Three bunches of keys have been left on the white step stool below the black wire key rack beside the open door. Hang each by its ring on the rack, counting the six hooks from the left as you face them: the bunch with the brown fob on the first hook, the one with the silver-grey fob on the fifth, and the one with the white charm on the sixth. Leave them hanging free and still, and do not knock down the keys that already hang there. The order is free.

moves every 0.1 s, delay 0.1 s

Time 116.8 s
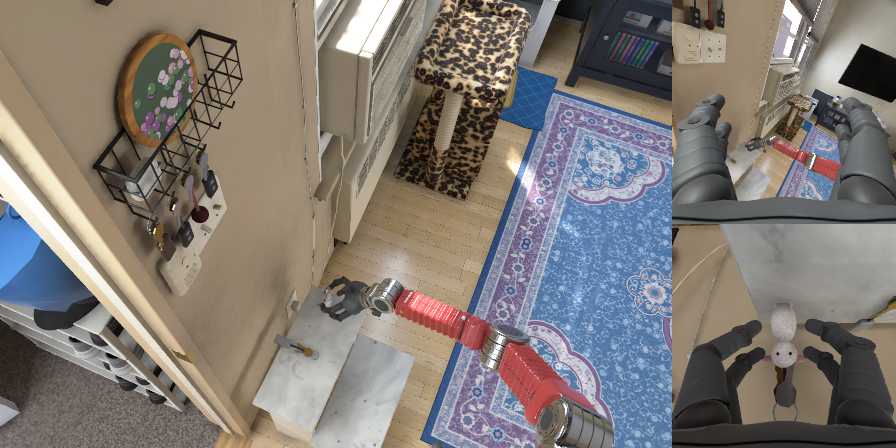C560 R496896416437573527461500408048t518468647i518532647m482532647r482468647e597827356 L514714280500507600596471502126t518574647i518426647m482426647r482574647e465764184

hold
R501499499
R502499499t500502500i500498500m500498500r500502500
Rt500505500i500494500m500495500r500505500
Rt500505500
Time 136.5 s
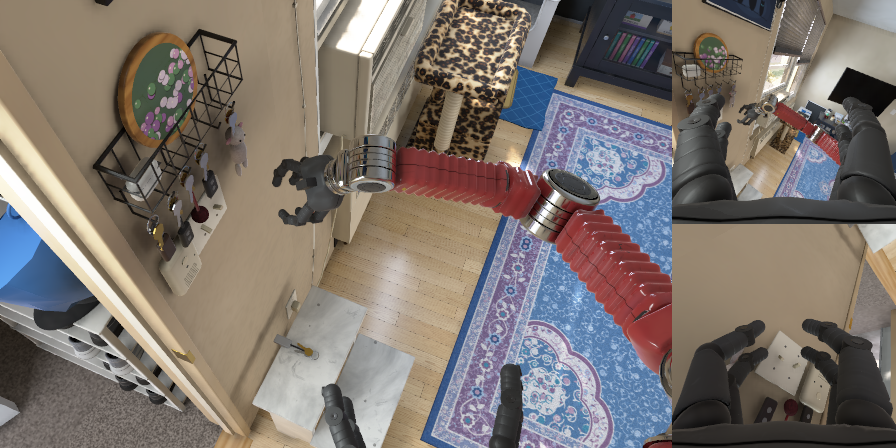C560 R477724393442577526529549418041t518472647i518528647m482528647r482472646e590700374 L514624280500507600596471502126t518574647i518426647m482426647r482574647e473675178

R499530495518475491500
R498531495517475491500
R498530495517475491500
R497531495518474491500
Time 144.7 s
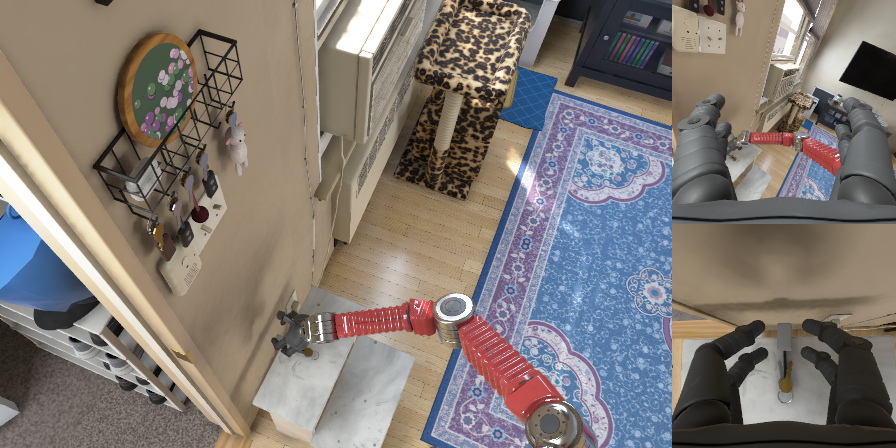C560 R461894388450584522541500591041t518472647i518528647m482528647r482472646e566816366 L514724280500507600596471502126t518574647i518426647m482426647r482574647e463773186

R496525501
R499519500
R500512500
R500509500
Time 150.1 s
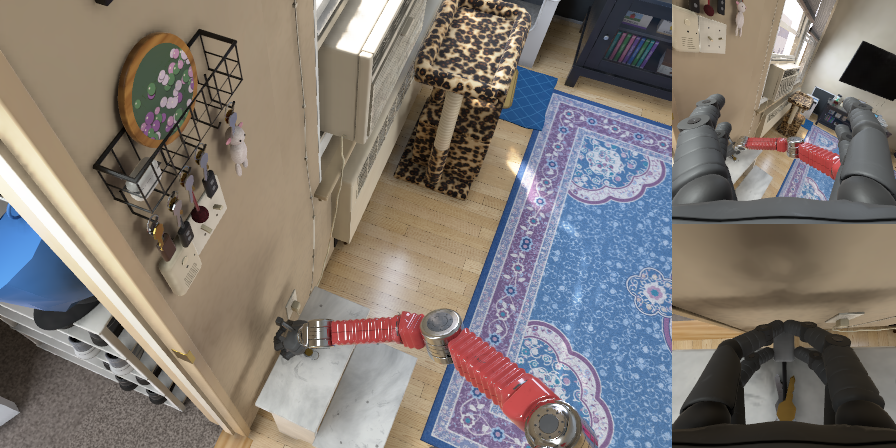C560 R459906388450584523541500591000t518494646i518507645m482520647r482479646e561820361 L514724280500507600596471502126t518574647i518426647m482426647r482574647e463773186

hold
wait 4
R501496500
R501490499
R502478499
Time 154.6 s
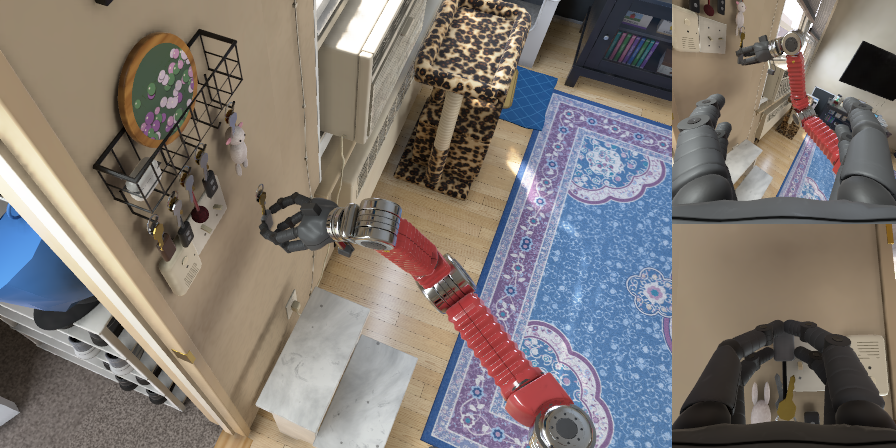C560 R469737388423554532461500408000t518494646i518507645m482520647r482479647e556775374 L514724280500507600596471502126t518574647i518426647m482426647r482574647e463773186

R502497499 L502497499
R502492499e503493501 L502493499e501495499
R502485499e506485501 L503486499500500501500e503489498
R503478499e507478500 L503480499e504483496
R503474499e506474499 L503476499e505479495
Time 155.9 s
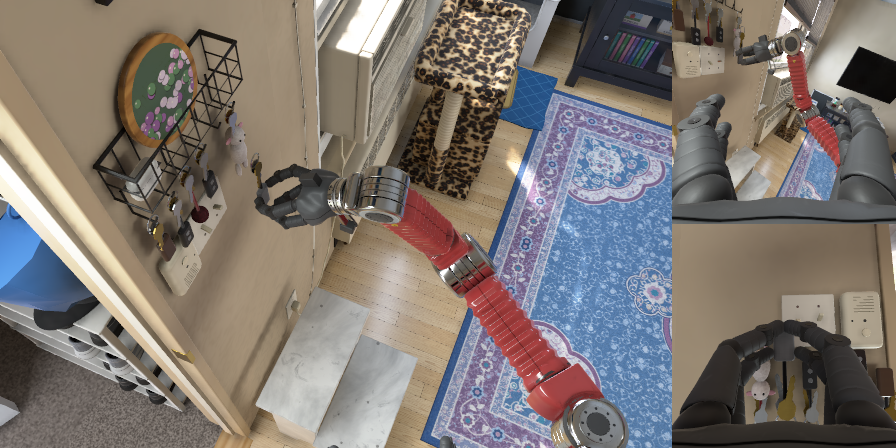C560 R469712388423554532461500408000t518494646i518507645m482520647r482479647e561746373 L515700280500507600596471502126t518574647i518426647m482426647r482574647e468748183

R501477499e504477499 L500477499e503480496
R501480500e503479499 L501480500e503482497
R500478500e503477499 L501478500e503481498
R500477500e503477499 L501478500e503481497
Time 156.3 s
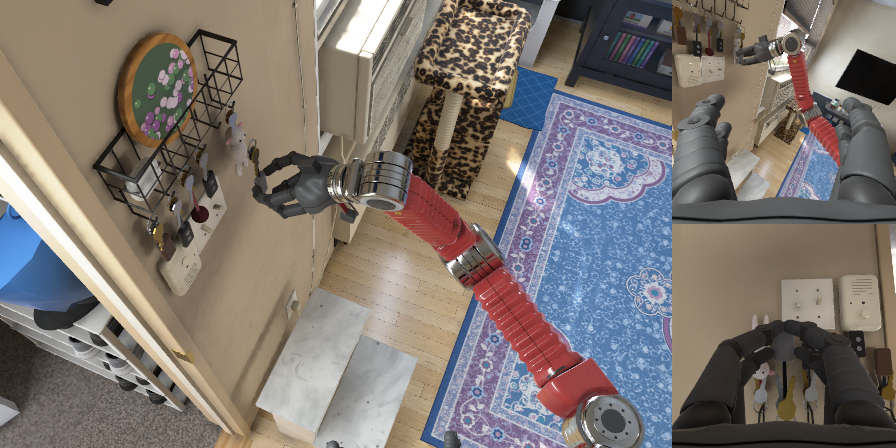C560 R469703388423554532461500408000t518494646i518507645m482520647r482479647e562737372 L515691280500507600596471502126t518574647i518426647m482426647r482574647e469740181

R501481500500500500500e505479500 L500481499e503484496
R501489500e505487501 L500488500e502491496
Re503494501
hold
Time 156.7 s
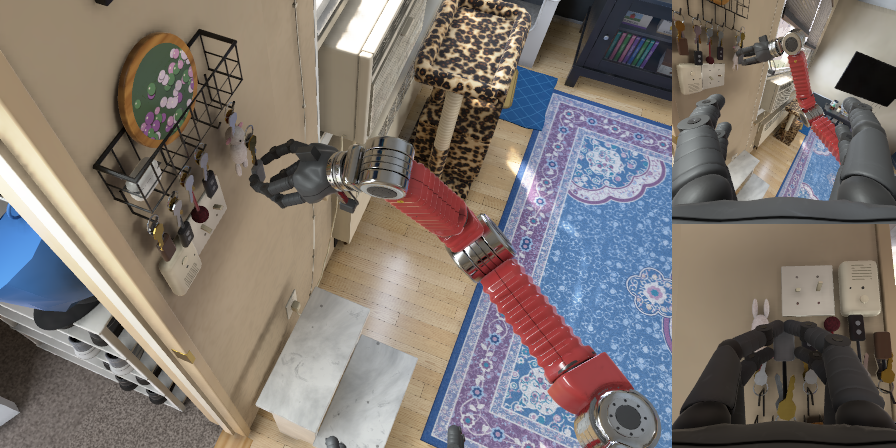C560 R469697389423554532461500408000t518494646i518507645m482520647r482479647e564730372 L514684280500507600596471502126t518574647i518426647m482426647r482574647e470735180

hold
L501497499
hold
hold
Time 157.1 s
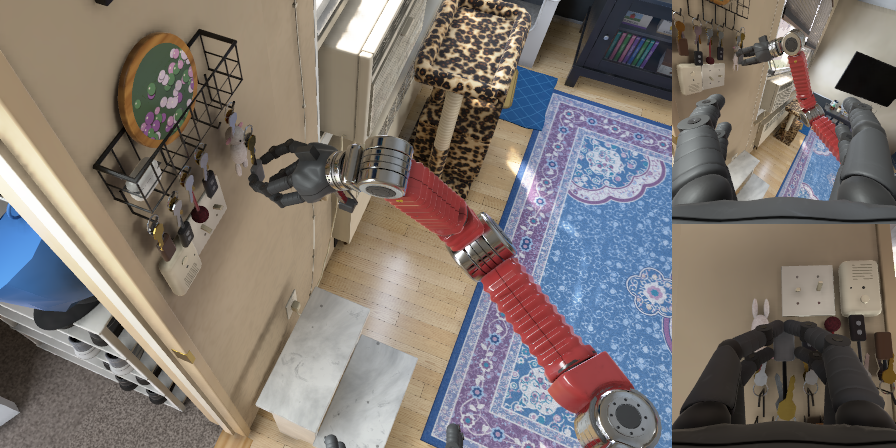C560 R469697389423555532461500408000t518494646i518507645m482520647r482479647e564731372 L514684280500507600596471502126t518574647i518426647m482426647r482574647e470735180

hold
hold
R501498499
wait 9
R498494501498500496500
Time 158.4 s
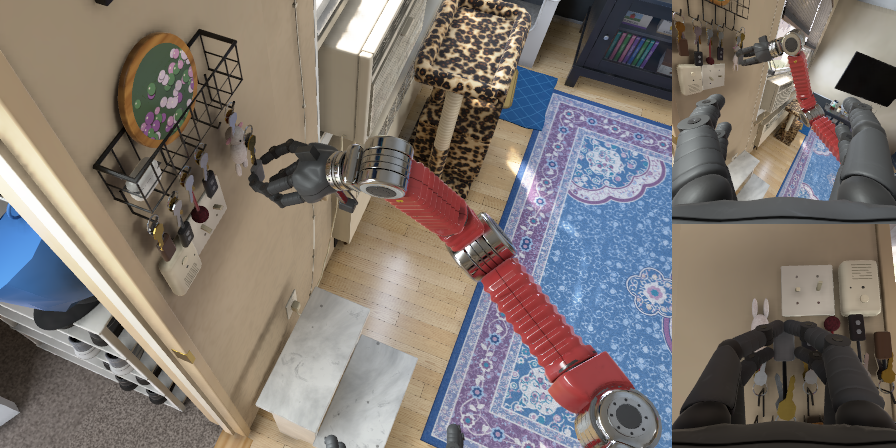C560 R469697388423554532461500408000t518494646i518507645m482520647r482479647e564731372 L514684280500507600596471502126t518574647i518426647m482426647r482574647e470735180

R495491502496500491500
R493491501495499487500
R494492501495500486500
R494493503495500488500
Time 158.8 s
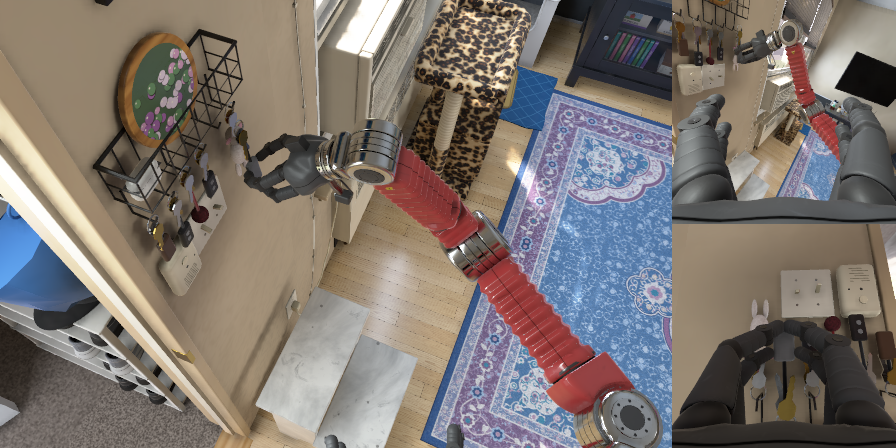C560 R466695389431567528462500407000t518494646i518507645m482520647r482479647e556719366 L514684280500507600596471502126t518574647i518426647m482426647r482574647e470735180

R493496503497500492500
R492499503499500496500
R492501503
R492504503501500502500
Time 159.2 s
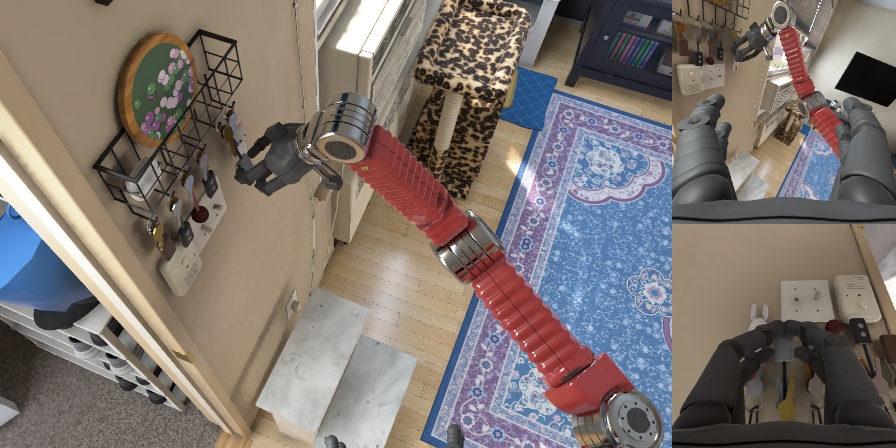C560 R463695391439575525462500407000t518494646i518507645m482520647r482479647e552712362 L514684280500507600596471502126t518574647i518426647m482426647r482574647e470735180

R493507503501500504500
R493509503502500506500
R493509503503500508500
R492509503504500510500
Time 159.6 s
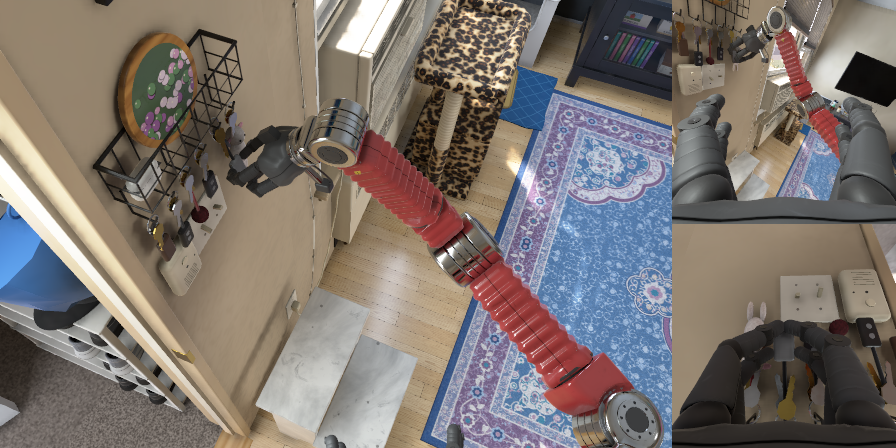C560 R459699392434570527462500407000t518494646i518507645m482520647r482479647e553718364 L514684280500507600596471502126t518574647i518426647m482426647r482574647e470735180

R492507503504500510500
R493506504504500509500
R494503503503500508500
R497501501
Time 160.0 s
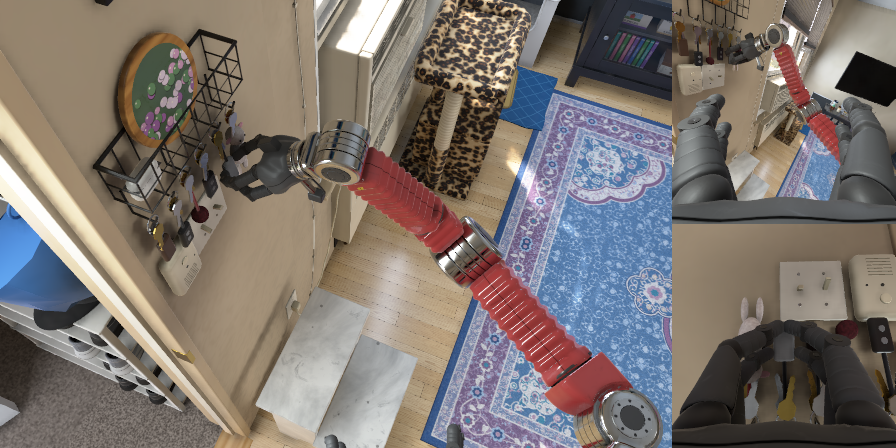C560 R455702394425559531462500407000t518494646i518507645m482520647r482479647e556727367 L514684280500507600596471502126t518574647i518426647m482426647r482574647e470735180

hold
hold
hold
hold
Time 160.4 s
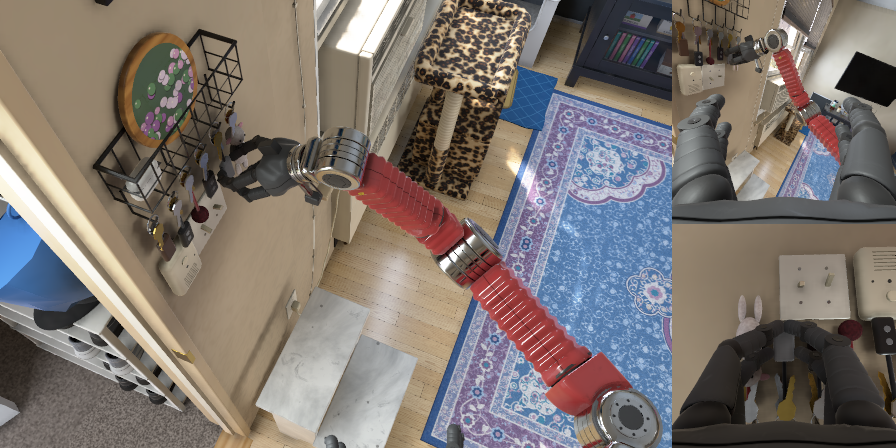C560 R455702394424557531462500407000t518494646i518507645m482520647r482479647e556727367 L514684280500507600596471502126t518574647i518426647m482426647r482574647e470735180

hold
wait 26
Rt500501500i500498500m500495499r500505499
Rt500493501i500506501m500499499r500501500
Rt500485501i500514501m500503500r500497500
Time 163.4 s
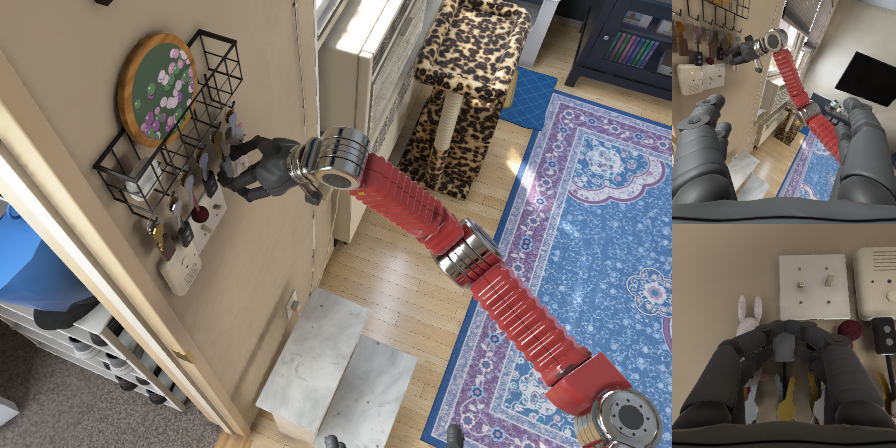C560 R455702394424557531462500407000t518492646i518508646m482520647r482479647e556727367 L514684280500507600596471502126t518574647i518426647m482426647r482574647e470735180

Rt500483501i500517501m500504500r500496500
Rt500488500m500504500
Ri500507500
hold
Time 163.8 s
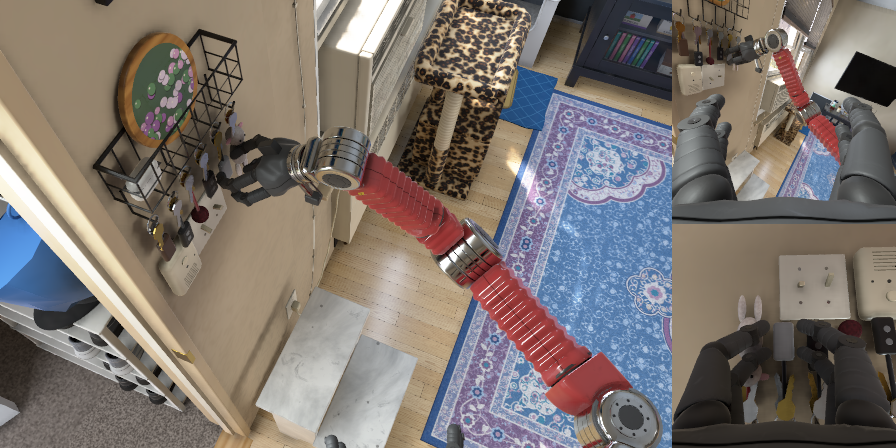C560 R455702394424557531462500407032t518476647i518524647m482524647r482475647e556727367 L514684280500507600596471502126t518574647i518426647m482426647r482574647e470735180

hold
hold
hold
hold
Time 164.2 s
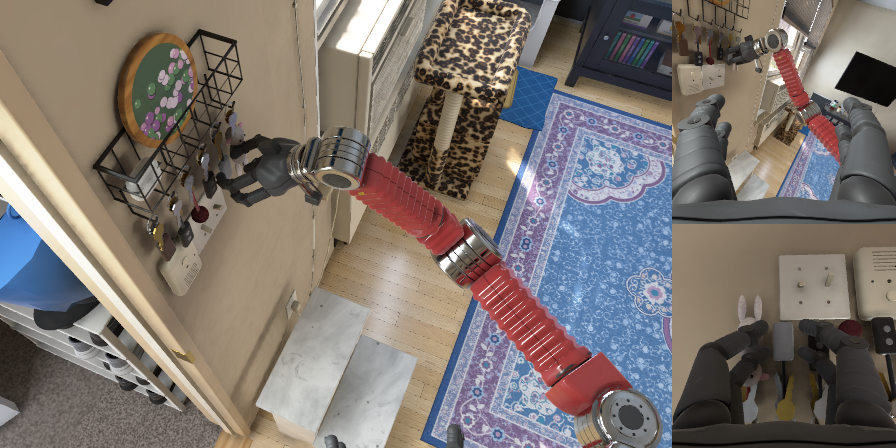C560 R455702394424557531462500407033t518475647i518525647m482525647r482475647e556727367 L514684280500507600596471502126t518574647i518426647m482426647r482574647e470735180

hold
hold
R505498498
R510498496
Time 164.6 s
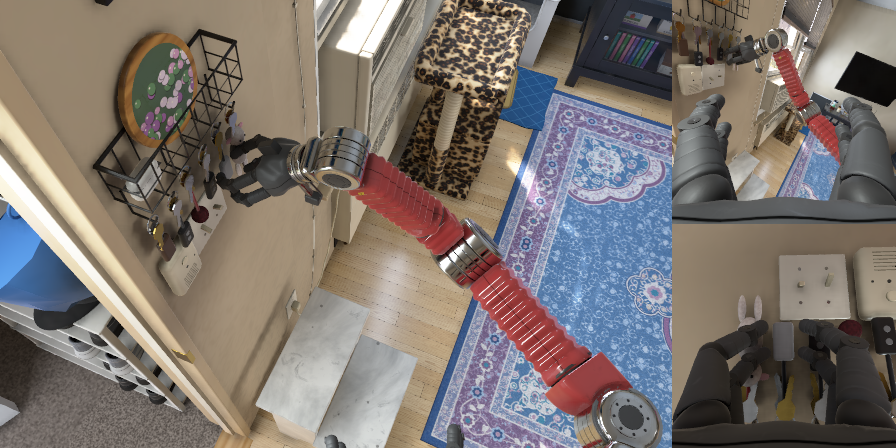C560 R455702394424557531462500407033t518475647i518525647m482525647r482475647e556727367 L514684280500507600596471502126t518574647i518426647m482426647r482574647e470735180

R519500493
R528503489
R539507485
R545509483
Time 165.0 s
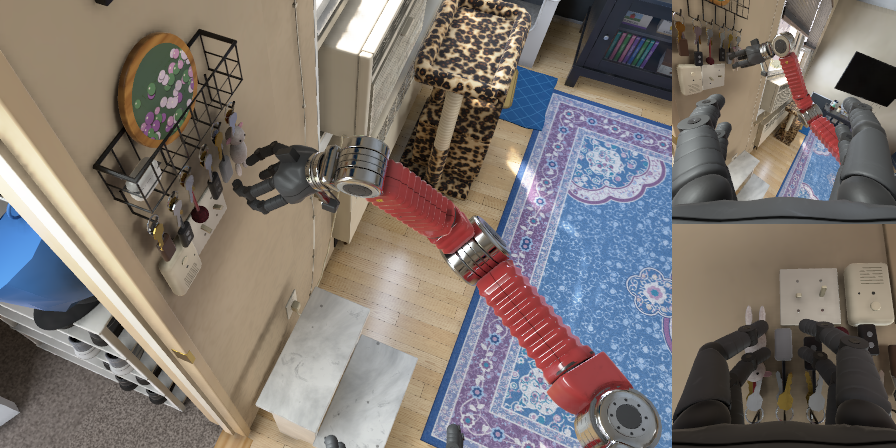C560 R466704389424557531462500408033t518475647i518525647m482525647r482475647e564733372 L514684280500507600596471502126t518574647i518426647m482426647r482574647e470735180

R548511481500500500500
R546511482
R537509485
R525505490
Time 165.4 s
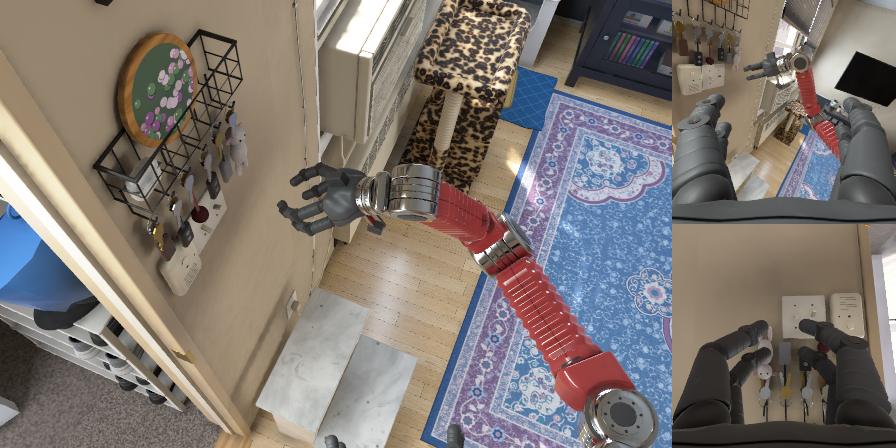C560 R484709382424556532462500408033t518475647i518525647m482525647r482475647e578740378 L514684280500507600596471502126t518574647i518426647m482426647r482574647e470735180

R512502495
R505500498
hold
hold
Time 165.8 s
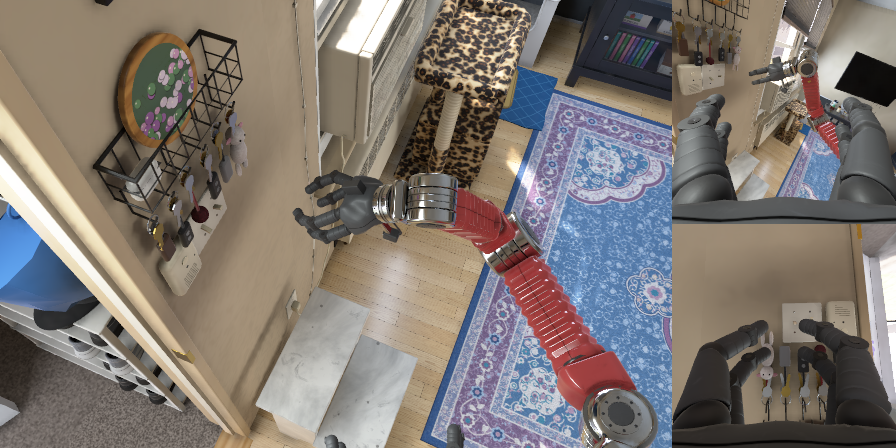C560 R487710381424557531462500408033t518475647i518525647m482525647r482475647e580740378 L514684280500507600596471502126t518574647i518426647m482426647r482574647e470735180

hold
hold
hold
hold
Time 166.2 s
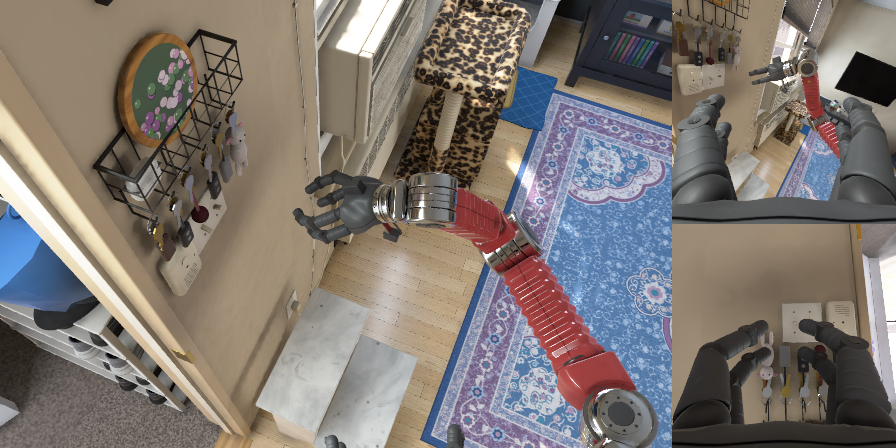C560 R487710381424557531462500408033t518475647i518525647m482525647r482475647e580740378 L514684280500507600596471502126t518574647i518426647m482426647r482574647e470735180

hold
hold
hold
hold
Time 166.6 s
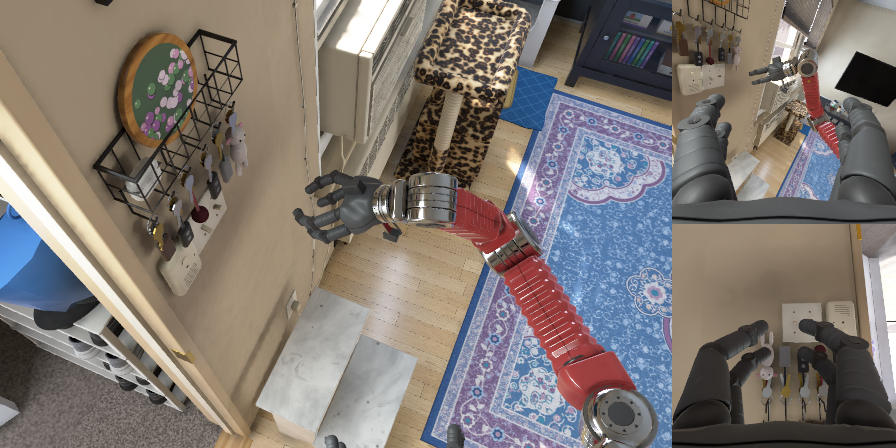C560 R487710381424557531462500408033t518475647i518525647m482525647r482475647e580740378 L514684280500507600596471502126t518574647i518426647m482426647r482574647e470735180

done
